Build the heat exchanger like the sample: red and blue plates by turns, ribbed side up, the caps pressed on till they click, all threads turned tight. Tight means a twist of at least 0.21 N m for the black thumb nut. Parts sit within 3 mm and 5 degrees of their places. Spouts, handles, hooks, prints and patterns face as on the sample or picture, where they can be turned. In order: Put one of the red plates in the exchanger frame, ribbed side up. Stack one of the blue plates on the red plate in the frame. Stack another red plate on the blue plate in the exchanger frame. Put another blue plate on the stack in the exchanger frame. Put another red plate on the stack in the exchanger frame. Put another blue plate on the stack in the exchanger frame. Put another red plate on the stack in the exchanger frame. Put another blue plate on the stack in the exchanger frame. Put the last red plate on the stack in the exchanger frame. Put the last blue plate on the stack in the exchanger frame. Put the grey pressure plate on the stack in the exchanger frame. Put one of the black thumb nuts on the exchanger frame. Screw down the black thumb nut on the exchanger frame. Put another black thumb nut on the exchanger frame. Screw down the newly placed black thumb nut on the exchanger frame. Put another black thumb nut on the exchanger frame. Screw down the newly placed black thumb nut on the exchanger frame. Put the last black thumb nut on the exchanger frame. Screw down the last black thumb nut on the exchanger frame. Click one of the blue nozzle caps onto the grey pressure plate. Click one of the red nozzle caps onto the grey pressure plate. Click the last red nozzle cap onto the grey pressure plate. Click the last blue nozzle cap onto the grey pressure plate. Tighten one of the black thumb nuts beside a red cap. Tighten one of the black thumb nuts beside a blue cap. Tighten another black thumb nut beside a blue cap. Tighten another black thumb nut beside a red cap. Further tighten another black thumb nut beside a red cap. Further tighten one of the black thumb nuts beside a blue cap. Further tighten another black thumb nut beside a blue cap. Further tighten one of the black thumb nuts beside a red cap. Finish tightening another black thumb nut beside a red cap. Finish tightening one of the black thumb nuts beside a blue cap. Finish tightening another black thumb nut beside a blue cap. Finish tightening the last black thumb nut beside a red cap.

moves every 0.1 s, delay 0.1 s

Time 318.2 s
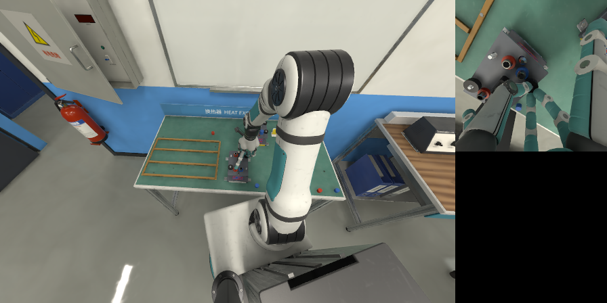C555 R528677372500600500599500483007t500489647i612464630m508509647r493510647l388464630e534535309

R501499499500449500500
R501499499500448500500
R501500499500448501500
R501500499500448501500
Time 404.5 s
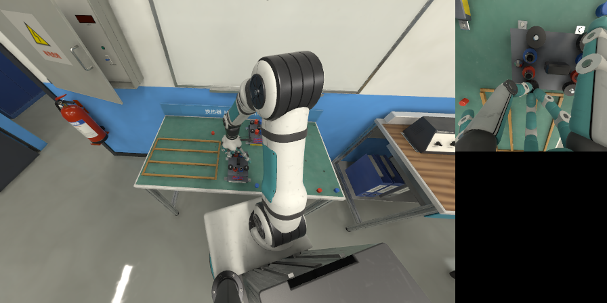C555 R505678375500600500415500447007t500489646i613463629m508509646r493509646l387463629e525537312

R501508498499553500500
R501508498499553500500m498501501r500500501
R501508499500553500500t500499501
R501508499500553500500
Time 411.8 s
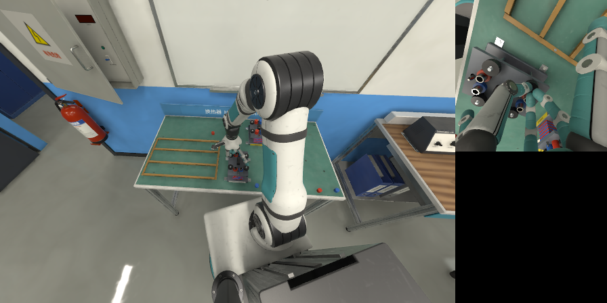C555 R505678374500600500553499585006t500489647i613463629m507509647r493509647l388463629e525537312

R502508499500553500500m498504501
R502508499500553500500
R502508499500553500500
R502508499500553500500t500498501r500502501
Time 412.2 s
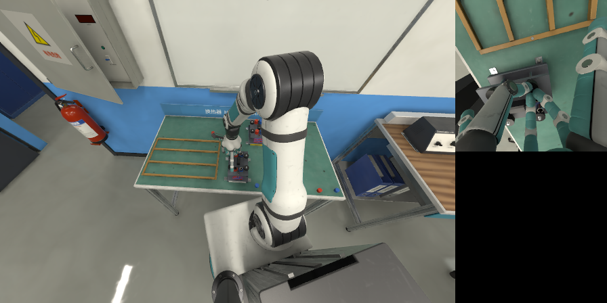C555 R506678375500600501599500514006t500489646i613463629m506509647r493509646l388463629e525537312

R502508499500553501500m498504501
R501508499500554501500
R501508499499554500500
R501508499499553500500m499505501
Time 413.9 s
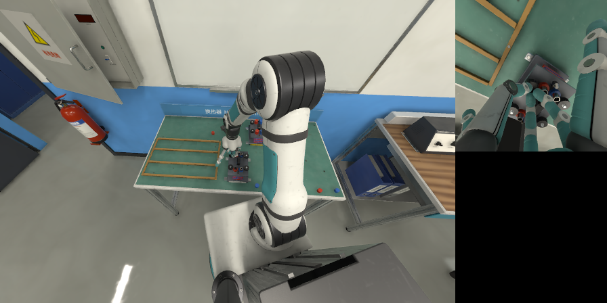C555 R506678374500600500595500468007t500489646i612464630m507509647r492509647l388464630e525537311

R501500499500448500500
R501499499500448500500
R501499499500448500500
R501500499500449500500
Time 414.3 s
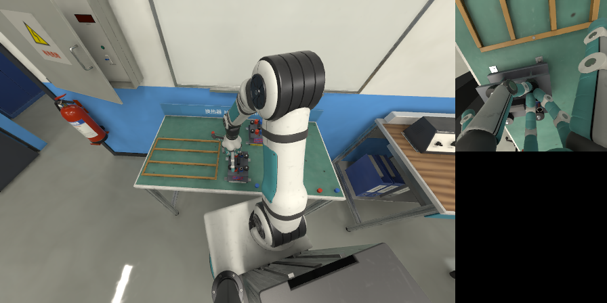C555 R506678374501600500590499544007t500489647i613464629m507509647r492509647l388464630e525537311

R501500500500449500500
R501499500500448500500
R501499499500448500500
R501499499499448500500
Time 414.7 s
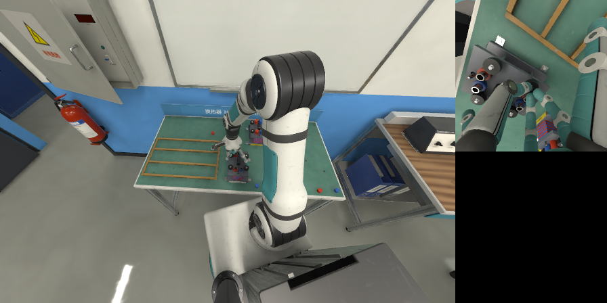C555 R506678374500600501533499594007t500489647i613464629m507509647r492509647l388464630e525537311

R501500499499448500500
R501500500500449500500
R501499499500449500500
R501499499500448500500
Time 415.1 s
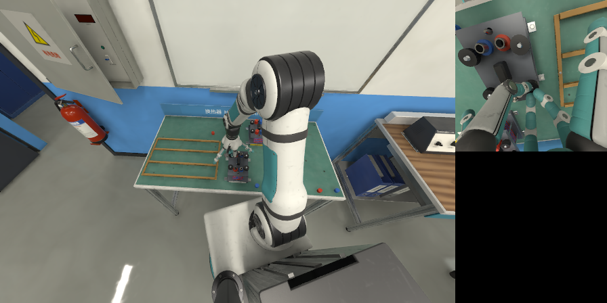C555 R506678374500600500458500591007t500489647i613464629m507509647r492509647l388464630e525537311

R501499499500448500500
R501500499500448500500
R501500499500448500500
R501499499500449500500
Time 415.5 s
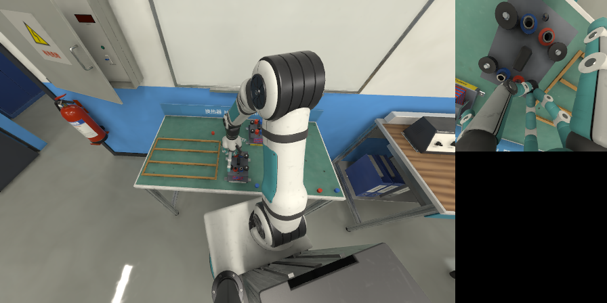C555 R506678374500600500406500534007t500489647i613464629m507509647r492509647l388464630e525537311

R501499499500449500500
R501499500500448500500
R501500500500449500500
R501503499500464500500
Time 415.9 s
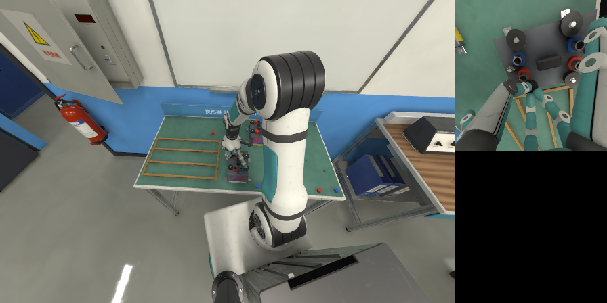C555 R506678374500600500409500459007t500489647i613464629m507509647r492509647l388464630e525537311

R501507499500485500500
R502508499500512500500
R502508499500536500500
R502508499500549500500
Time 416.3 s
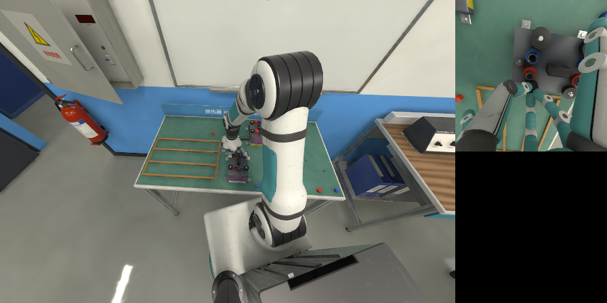C555 R506678374500600500422500438007t500489646i613464629m507509646r492509646l388464630e525537313

R502508499500553500500r501501501
R502508499500554500500
R502508499500553500500r501501501
R502508498499553500500m499501501
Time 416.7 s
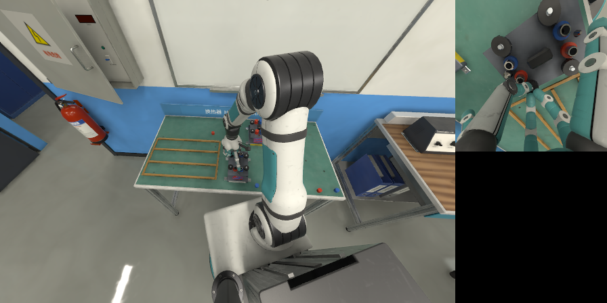C555 R506678375500600501400500508006t500489646i613464629m507509646r493509646l388464630e525537313

R502508498499553500500t500499501m499502501r501501501
R502508498500553500500
R502508498500553500500r501502501
R501508498499553500500
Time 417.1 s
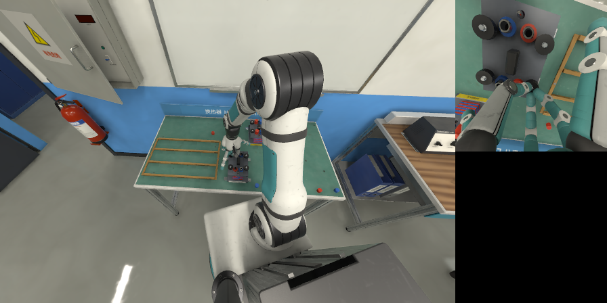C555 R506678374500600501434499575006t500489646i613464629m508508646r494509647l388464630e525537312

R501508498499554500500r500502501
R501508498500554500500m498503501
R501508499500553501500
R501509499499553501500
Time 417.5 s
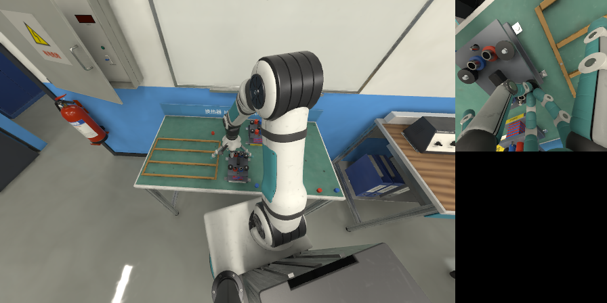C555 R506678374500600501506499600006t500489646i613464629m508508646r494509647l388464630e525537312

R501509499499553500500t500498501
R501509499500553500500
R501509499500553500500r500503501
R501509499500553500500
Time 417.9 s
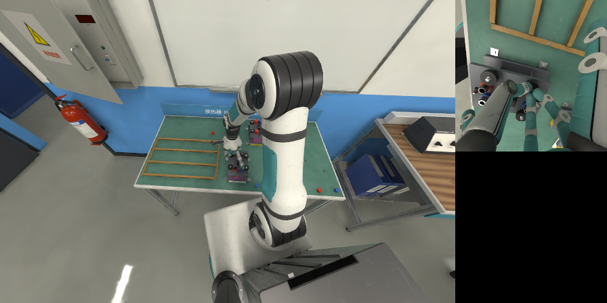C555 R506678374500600501574499567006t500489646i613464629m507508646r493509646l388464630e525537313

R501510499500553500500
R501510499500553501500
R501510499499553501500m498504501
R501510499499553500500
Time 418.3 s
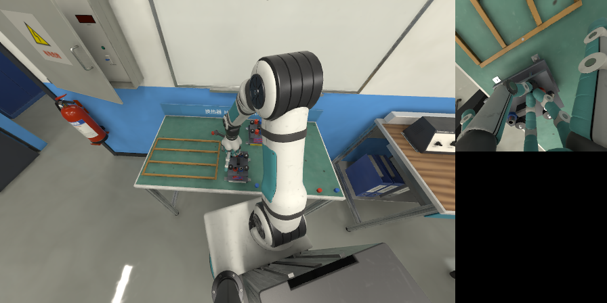C555 R506678374500600501600500496006t500489646i613464629m507509646r493509646l388464630e525537313

R501510499499554500500
R502510499500554500500t500497502r501503502
R502510499500543500500
R502510499500523500500
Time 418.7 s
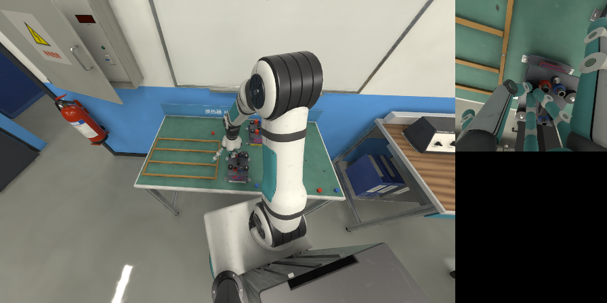C555 R506678374500600500568500427006t500489646i613464629m507509646r493509646l388464630e525537313

hold
Rm498504502
Rr501504502
R502508499t500496502
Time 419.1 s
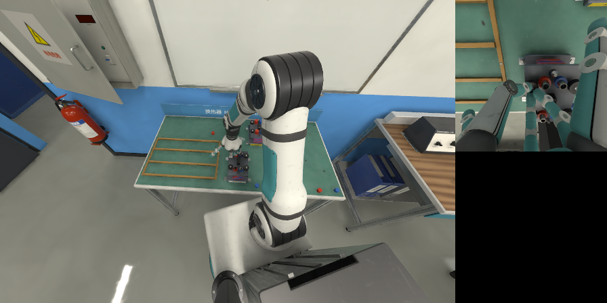C555 R506678375500600501553501415006t500489646i613464629m507509646r493509646l388464630e525537313

R502502499m498505502
R502498499499491500500
R502498499500471500500m500502500r501503501
R501500499500455500500t500500501m501499499r501499499
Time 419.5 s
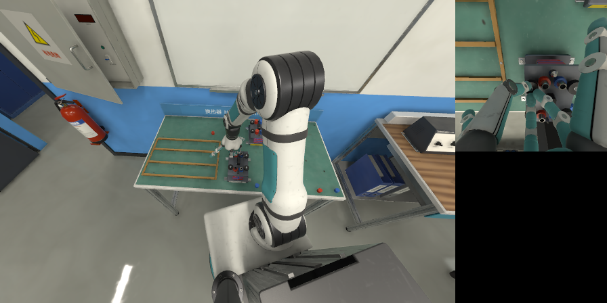C555 R506678374500600500557500418010t500486648i613464629m506511648r493511648l388464630e525537311

R501500499500449500500t500502499
R501499499500448500500t500503498m500498499r501498499
R501499499500448500500
R501500499500448500500
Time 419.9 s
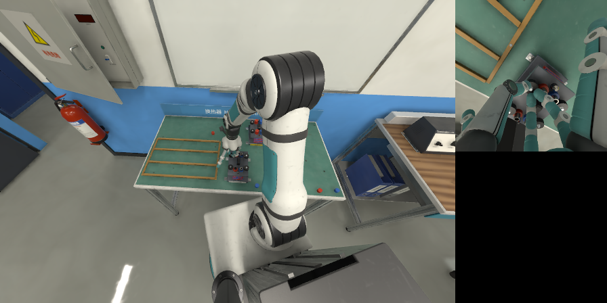C555 R506678374500600500597500476009t500487648i613464629m508510647r493510647l388464630e525537311

R501500500500449500500
R501499500500449500500
R501499499500448501500
R502500499500448501500
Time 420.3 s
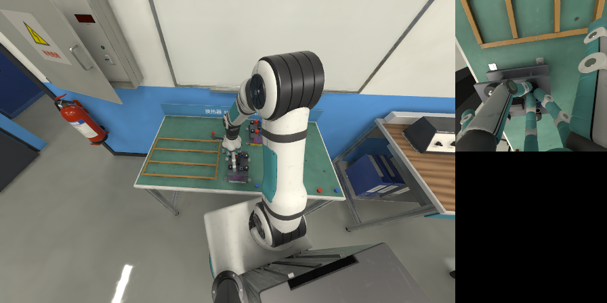C555 R506678374501600500586499551008t500489646i613464629m508510647r493510647l388464630e525537311

R502500499500448500500
R501499499500448500500
R500499499500449500500
R501499500500449500500
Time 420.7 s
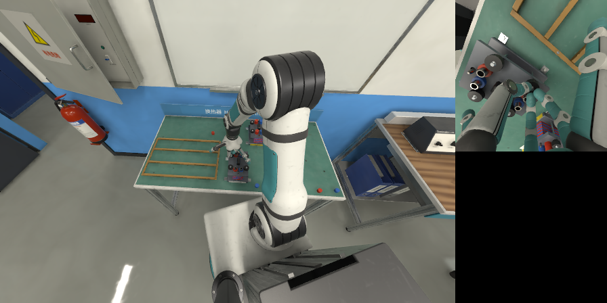C555 R506678374500600500525500597008t500489646i613464629m508510647r493510647l388464630e525537311

R501500500500448500500
R501500499500448500500
R501499499500448500500
R501499499500448500500
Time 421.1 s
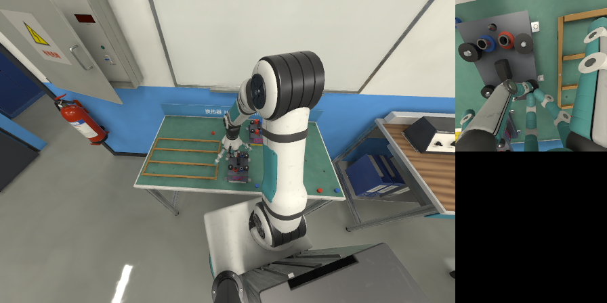C555 R506678374500600500451500587008t500489646i613464629m508510647r493510647l388464630e525537312

R501499499500449500500
R501500499500449500500
R501500500500448500500
R501499500500448500500
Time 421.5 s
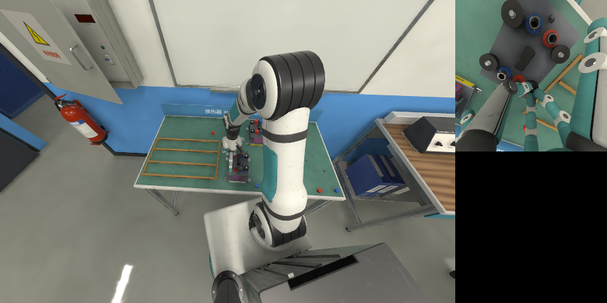C555 R506678374500600500404500528008t500489646i613464629m508510647r493510647l388464630e525537312

R501502499500458500500
R501508499501478500500
R501510499500504500500
R502511498500530500500
